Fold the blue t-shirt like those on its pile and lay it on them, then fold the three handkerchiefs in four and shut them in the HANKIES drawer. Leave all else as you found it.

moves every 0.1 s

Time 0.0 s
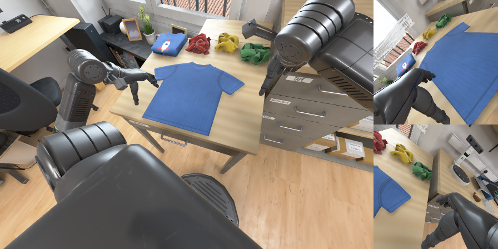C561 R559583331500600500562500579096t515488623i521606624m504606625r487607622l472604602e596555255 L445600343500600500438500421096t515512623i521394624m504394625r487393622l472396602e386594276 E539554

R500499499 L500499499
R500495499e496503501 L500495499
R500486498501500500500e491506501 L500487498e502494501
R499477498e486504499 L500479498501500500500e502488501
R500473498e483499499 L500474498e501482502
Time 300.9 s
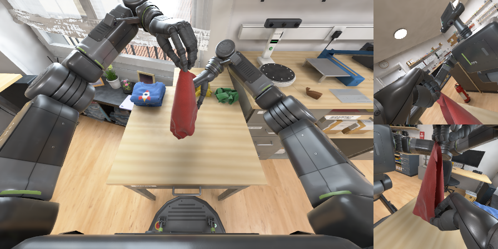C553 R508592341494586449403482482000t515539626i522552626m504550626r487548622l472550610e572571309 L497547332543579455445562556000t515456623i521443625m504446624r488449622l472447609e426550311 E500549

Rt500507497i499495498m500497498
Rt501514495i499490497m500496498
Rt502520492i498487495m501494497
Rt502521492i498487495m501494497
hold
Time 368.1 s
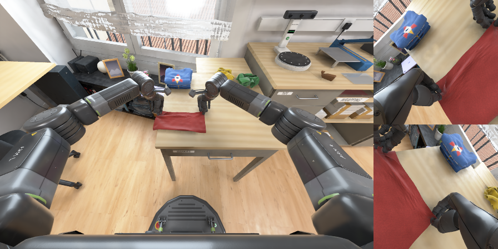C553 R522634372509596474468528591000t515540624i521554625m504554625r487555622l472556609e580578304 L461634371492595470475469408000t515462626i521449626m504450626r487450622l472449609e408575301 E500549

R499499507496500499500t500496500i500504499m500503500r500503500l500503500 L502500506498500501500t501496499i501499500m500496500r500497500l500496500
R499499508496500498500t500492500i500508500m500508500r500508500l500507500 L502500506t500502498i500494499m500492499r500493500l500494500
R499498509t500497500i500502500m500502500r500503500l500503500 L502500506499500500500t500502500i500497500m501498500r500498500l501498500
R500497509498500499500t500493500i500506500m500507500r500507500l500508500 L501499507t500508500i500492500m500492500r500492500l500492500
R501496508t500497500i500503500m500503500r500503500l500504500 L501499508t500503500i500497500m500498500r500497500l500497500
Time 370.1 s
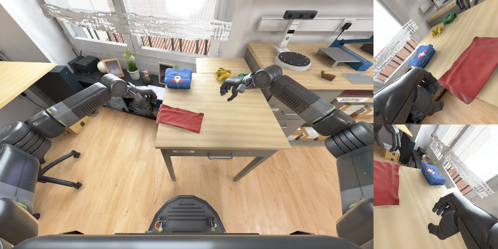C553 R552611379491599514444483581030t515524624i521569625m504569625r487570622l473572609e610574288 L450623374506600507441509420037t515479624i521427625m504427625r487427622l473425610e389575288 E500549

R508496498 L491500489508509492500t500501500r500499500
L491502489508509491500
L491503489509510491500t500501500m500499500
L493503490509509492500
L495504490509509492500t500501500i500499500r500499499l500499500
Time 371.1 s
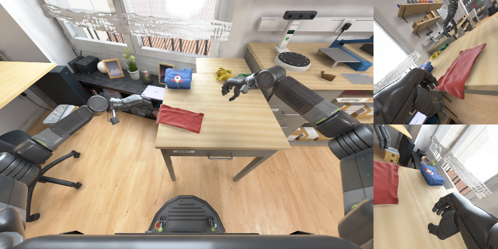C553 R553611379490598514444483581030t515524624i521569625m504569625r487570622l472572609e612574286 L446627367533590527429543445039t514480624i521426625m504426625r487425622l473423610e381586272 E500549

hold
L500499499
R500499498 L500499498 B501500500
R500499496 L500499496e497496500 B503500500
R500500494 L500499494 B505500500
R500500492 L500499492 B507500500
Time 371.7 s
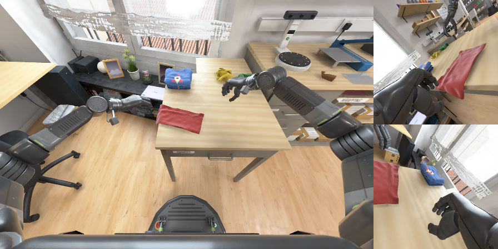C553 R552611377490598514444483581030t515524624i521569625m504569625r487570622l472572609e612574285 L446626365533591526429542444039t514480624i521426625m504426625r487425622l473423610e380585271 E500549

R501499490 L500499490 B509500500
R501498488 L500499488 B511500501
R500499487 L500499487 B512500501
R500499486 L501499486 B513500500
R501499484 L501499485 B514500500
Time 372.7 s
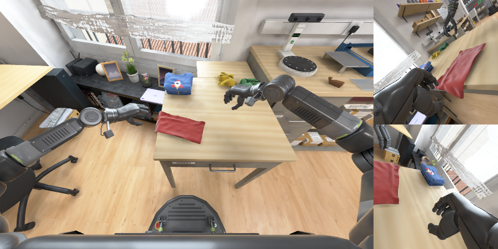C553 R553611362490598515444482581030t515524624i521569625m504569625r487570622l472572609e620574275 L446626350533591526429542444039t514480624i521426625m504426625r487425622l473423610e373581260 E500549

R500499483 L501499483 B516500501
R500499485 L501499484 B515500500
R501499485 L500499486 B514500500
R500499486 L500499487 B513500500
R500498488 L500499487500501500500 B511500500
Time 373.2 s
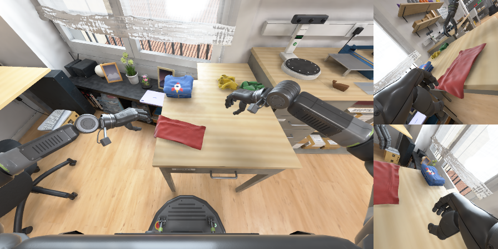C553 R553611355490598515444482581030t515524624i521569625m504569625r487570622l472572609e624573270 L446626343533591526428542444039t514480624i521426625m504426625r487425622l473423610e370578255 E500549

R500498490 L500499489 B510500500
R501499491 L500498492 B508500501
R500499493 L500499494 B506500501
R500499495 L501499496
B501500500
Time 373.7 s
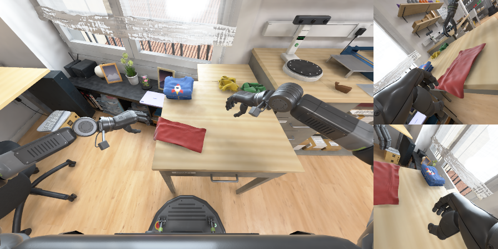C553 R553611352490598514444483581030t515524624i521569625m504569625r487570622l472572609e625572268 L446626339534591526428542445039t514480624i521426625m504426625r487425622l473423610e369577253 E500549

L500498498
hold
hold
L501502502501502497500t501501500m500499500
L501505504503504494500t501502500i500499500m500498500r500499500l500499500
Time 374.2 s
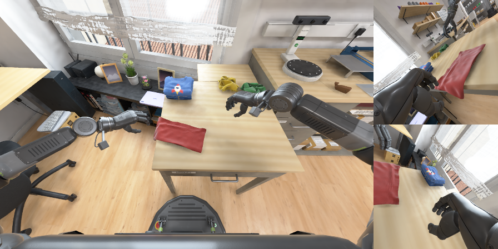C553 R553611352490598514444483581030t515524624i521569625m504569625r487570622l472572609e625572269 L446627340536589526428545447040t515481624i521426625m504425625r487425622l473423610e369578253 E500549

L501508506505506491500
L501509507506507489500t500502500i500498500r500498500l500498500
L501510508507508488500m500499500
L501510508507508488500t500502500i500498500m500499500r500498500l500498500
L502510506507508488500m500499500
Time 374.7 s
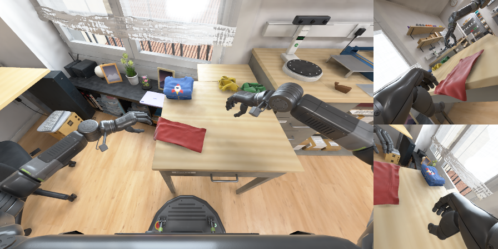C553 R553611352490598514444483581030t515524624i521569625m504569625r487570622l472572609e625572269 L448632344557576529433564462045t515483624i521423625m504423625r487423622l473421610e377595252 E500549

L503510505507508488500t500502500i500498500m500498500r500498500l500498499
L502510504507508488500
L502510502507508488500t500502500i500498500m500497500r500498500l500497500e528527510
L502510501506508487500t500502500m500498500l500498500e531526511
L503510500505507486500t500503500i500498500m500498500r500498500l500498500e533523513
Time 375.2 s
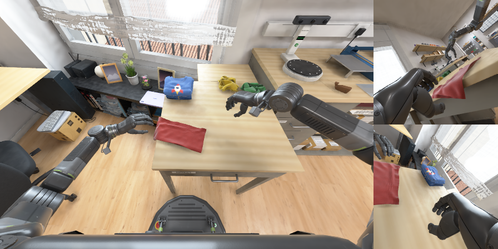C553 R553611352490598514444483581030t515524624i521569625m504569625r487570622l472572609e625572269 L449637346577557528447582480050t515485624i521421625m504420625r487420622l473418609e391610256 E500549

L503509500504507486500i500498500r500498500l500499500e533519516
L504510500504507486500t500502500i500498500m500498500r500497500l500498500e533514520
L504510500504507486500t500502500i500498500m500498500l500498500e531508525
L504509500504506487500t500502500i500498500m500498500r500498500l500498500e528501529
L503507500503505489500t500502500i500498500m500498500r500498500
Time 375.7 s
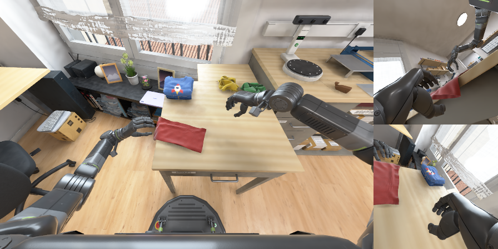C553 R553611352490598515444482581030t515524624i521569625m504569625r487570622l472572609e625572269 L452641346592533522468594492056t515489624i521418625m504418625r487417622l472415609e408616268 E500549

L502505499502505492500l500499500
L501502499501503496500
hold
hold
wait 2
L500499499
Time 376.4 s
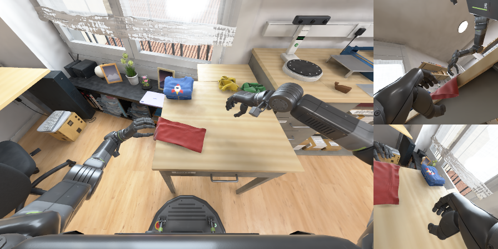C553 R553611352490598514444483581030t515524624i521569625m504569625r487570622l472572609e625572269 L452642346594528519473596494057t515489624i521417625m504417625r487416622l472414609e413614275 E500549

L505499499t500501500i500499500
L512499500500500501500
L518499501500500502500m500499500r500499500l500499500
L519499501500500503500
L518499501499500503500t500501500i499499500l500499500
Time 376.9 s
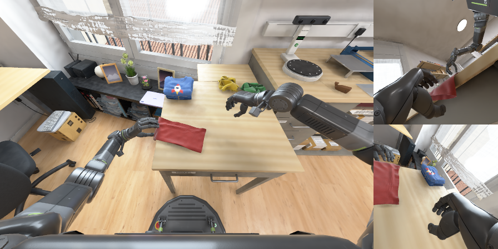C553 R553611352490598514444483581030t515524624i521569625m504569625r487570622l472572609e625572269 L459642346593530519470595494059t515490624i522416625m504416625r487416622l472413609e414616273 E500549

L517497501499500505500m500499500
L516497500499500507500t500502500i500499500r500499500l500499500
L513497500499500507500t500501500i500499500
L508495500499499506500t500499500i500501500m500501500r500501500l500501500
L503495500499499505500
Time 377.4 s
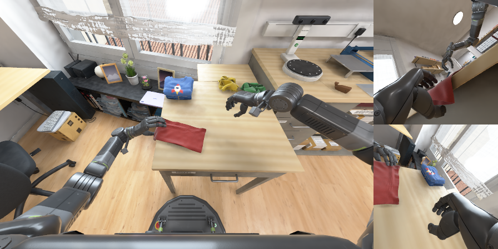C553 R553611352490598514444483581030t515524624i521569625m504569625r487570622l472572609e625572269 L466641347589541518460591492061t515491624i521415625m504415625r487415622l472412609e412618269 E500549

L500495499499500505500t500498500r500503500l500503500
L498495499499500504500t501491500i500505500m500502500r500506500l500506500
L497495499500500503500t500499500i500501500m501500500r500504500l500504500
L495496499t500494500i500504500m500502500r500505500l500505500
L492496499t500499500m500502500r500501500l500501500
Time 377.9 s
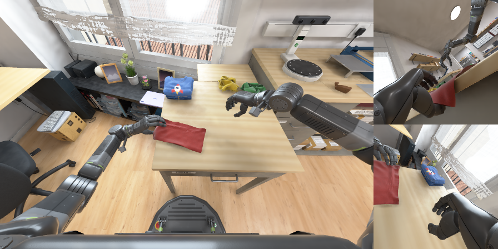C553 R553611352490598514444483581030t515524624i521569625m504569625r487570622l472572609e625572269 L465640347587547518454588491054t515486624i521419625m504417625r487421622l472419609e409617267 E500549

L489496499t500497500i500502500m500501500r500503500l500502500e492496500
L489496499t500492499i500504500m500503500r500503500l500502500
L490496499500500499500t501485498i500508499m500505499l500503500
L492495499500500498500t501486498i500508499r500503500l500503500
L493495499500500497500t500502501i500501500m500502500
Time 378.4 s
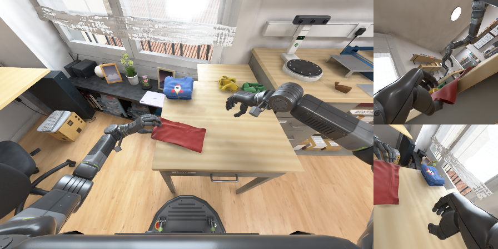C553 R553611352490598514444483581030t515524624i521569625m504569625r487570622l472572609e625572269 L460638347587546518455589491033t516473623i521427625m504422625r487425622l472423609e406616267 E500549

L495495499501500497500t499503502i500503501m500504501r500506500l500505500
L497496499501500498500
L499496499501500498500t500497500m500509500r500506500l500505500
L499496499500500498500t500496500i500505500m500505500r500504500l501505500
L500497499500500498500t500494500i500505500m500506500r500505500l501505500
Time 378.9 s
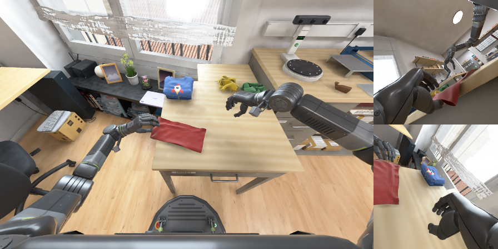C553 R553611352490598514444483581030t515524624i521569625m504569625r487570622l472572609e625572269 L459636346589542518459591491029t515474625i521431626m504430625r487432622l472429609e406616267 E500549

Li500506500m500505500l500505500
L501499498t500495500i500506500m500505500r500506500l500505500
L502499498t500496500m500506500l500504500
L502499499t500498499i500501499m500501499r500505500l500505500
Lt500491498i500504499m500502499r500505500l500505500
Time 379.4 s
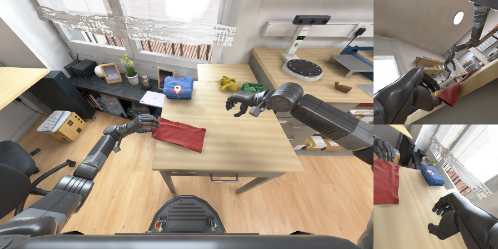C553 R553611352490598514444483581030t515524624i521569625m504569625r487570622l472572609e625572269 L459636346589541518460591491015t515468625i521438625m504437625r487439622l472436609e407616267 E500549

Lt500498500i500501500m500501500r500501500l500502500
L500499499t500493498i500504499m500503500r500503500l500503500
Lt501489496i500506498m500504499
Lt500503500i500499500m500501500r500497500l500497500
Ll500496500
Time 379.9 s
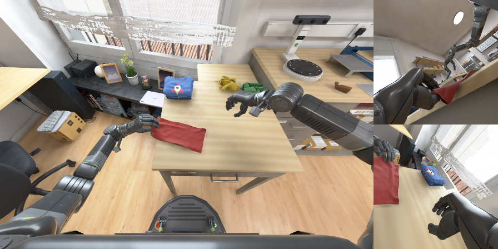C553 R553611352490598514444483581030t515524624i521569625m504569625r487570622l472572609e625572269 L460636346589541518460591491001t516458622i521443624m504440624r487442622l472440609e407616267 E500549

Lt499510503
Li500498501
Lt500502501
hold
Lt500498500i500501500r500503500l500503500
L499500499t501493498i500503499m500501500r500506500l500506500
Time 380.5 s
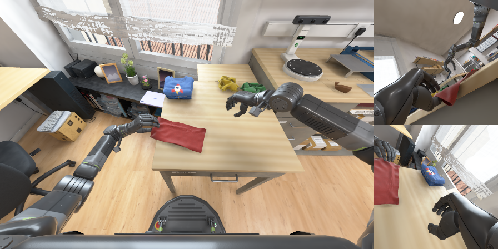C553 R553611352490598514444483581030t515524624i521569625m504569625r487570622l472572609e625572269 L460636346589541518460591491013t515467625i521439625m504439625r487440622l472438609e407616267 E500549

L499501499t500496500i500504500m500503500r500504500l500503500
L499501499500500501500t500496499i500502500m500501500r500504500l501504500
Lt499502500i500499500l501501500
L500499499500500501500t500497500i500504500m500505500r500506500l500506500
Lm500504500r500506499
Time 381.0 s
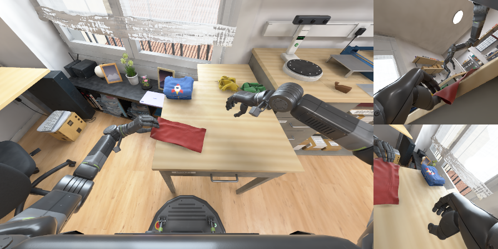C553 R553611352490598514444483581030t515524624i521569625m504569625r487570622l472572609e625572269 L459636346589542518459591491005t515463624i521443626m504443625r487447622l472444609e407616267 E500549

L499499499500500501500m500505500r500506499l500505500
L499498499t500496500i500506500m500505500r501505500l500506500
L500497499500500501500t500496500i500505500
L500497499500500501500i500507499m500505500
L500498499500500501500t500493500i500507498m500506500
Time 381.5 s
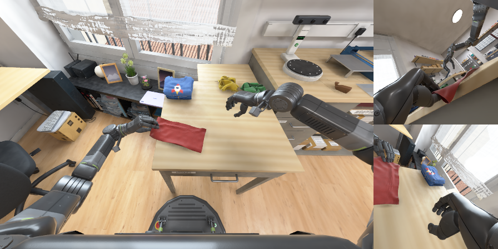C553 R553611352490598514444483581030t515524624i521569625m504569625r487570622l472572609e625572269 L459636346588544518457590491000t515462625i521447626m504448626r488453622l472451609e406616266 E500549

Lt500495498i500505498m500502499
Lt501486495i499509496m501504497
Lt502477491i498513495m501506496
Lt502472489i498514494m501508496
hold
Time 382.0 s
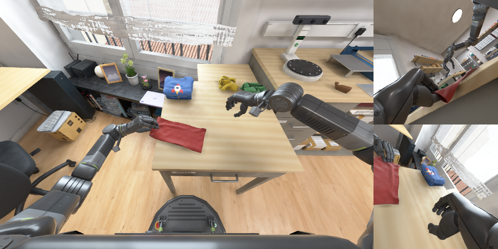C553 R553611352490598514444483581030t515524624i521569625m504569625r487570622l472572609e625572269 L459636346588544518457590491000t514462626i518449626m504450625r488453622l472451609e406616266 E500549

Lt503473490
L500498499
L501495499500500502500
L503490499500501504500
L505484498500502506500
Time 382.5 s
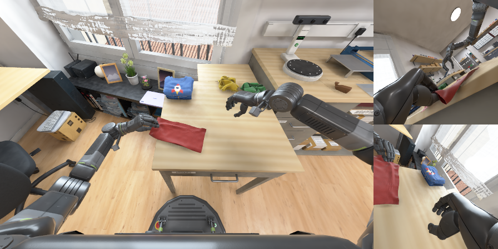C553 R553611352490598514444483581030t515524624i521569625m504569625r487570622l472572609e625572269 L460634346586547517454588491000t513461626i517448626m504449626r488453622l472451609e405615265 E500549

L508479497499502508500
L510477496499501510500t503478492i503514495m500506497e482489497
L511479496499501510500t503484495i504510496m500504498
L511480497500502510500t502485495
L512482497500502511500
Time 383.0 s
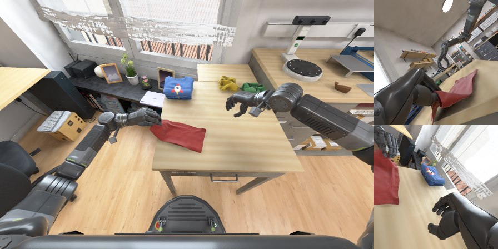C553 R553611352490598514444483581030t515524624i521569625m504569625r487570622l472572609e625572269 L466624345577562514438578492000t515463626i522450625m504450626r488453622l472451609e397611265 E500549

L514482496500502512500
L515482495501502512500
L516483494501503512500t501484495
L517484494501503513500
L518487495500503513500
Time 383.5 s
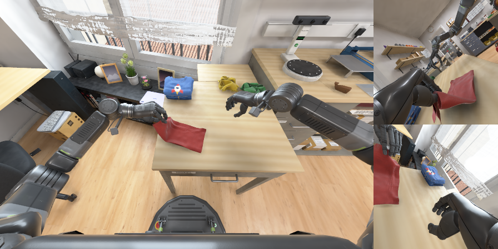C553 R553611352490598514444483581030t515524624i521569625m504569625r487570622l472572609e625572269 L474617342561579511421562496000t515463626i522451625m504450626r488453622l472451609e392603270 E500549

L518490495500502512500
L518494494501502512500e499485516
L519496494502503513500
L519497494503504514500t501483495
L521498493503504513500
